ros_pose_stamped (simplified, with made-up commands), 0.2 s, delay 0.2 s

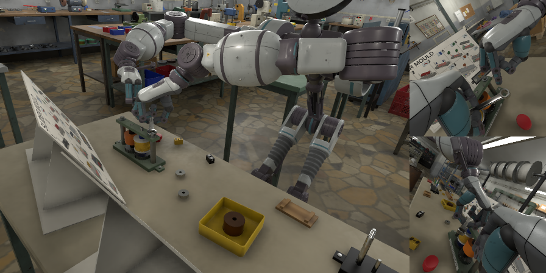R 756 -319 122, 26 37 -89, 52 73 45, 0, tips 30 55 100, 26 60 154, 8 55 93. L 767 -215 112, 3 -7 -100, -83 55 -7, 0, tips 24 -43 133, 27 -72 135, 9 -56 78. Base. Camera 1280 444 514, -68 -57 -47, -67 74 7
right_pose: {position: {x: 0.7559, y: -0.3191, z: 0.1218}, orientation: {x: 0.296, y: 0.926, z: 0.222, w: 0.071}}
right_gripper: {position: 0.0000}
right_thumb: {thumb_x: 0.0301, thumb_y: 0.0547, thumb_z: 0.0998}
right_index: {index_x: 0.0261, index_y: 0.0600, index_z: 0.1538}
right_middle: {middle_x: 0.0084, middle_y: 0.0545, middle_z: 0.0930}
left_pose: {position: {x: 0.7665, y: -0.2154, z: 0.1121}, orientation: {x: 0.474, y: -0.880, z: 0.038, w: 0.001}}
left_gripper: {position: 0.0000}
left_thumb: {thumb_x: 0.0243, thumb_y: -0.0434, thumb_z: 0.1329}
left_index: {index_x: 0.0271, index_y: -0.0716, index_z: 0.1346}
left_middle: {middle_x: 0.0086, middle_y: -0.0560, middle_z: 0.0783}
base: {forward: 0.0000, left: 0.0000, turn_left: 0.000}

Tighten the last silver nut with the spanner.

right_pose: {position: {x: 0.7559, y: -0.3190, z: 0.1220}, orientation: {x: 0.296, y: 0.926, z: 0.222, w: 0.071}}
right_thumb: {thumb_x: 0.0295, thumb_y: 0.0550, thumb_z: 0.0993}
right_index: {index_x: 0.0261, index_y: 0.0597, index_z: 0.1539}
right_middle: {middle_x: 0.0083, middle_y: 0.0542, middle_z: 0.0936}
left_pose: {position: {x: 0.7672, y: -0.2140, z: 0.1072}, orientation: {x: 0.474, y: -0.880, z: 0.038, w: 0.001}}
left_thumb: {thumb_x: 0.0261, thumb_y: -0.0509, thumb_z: 0.1303}
left_index: {index_x: 0.0290, index_y: -0.0632, index_z: 0.1306}
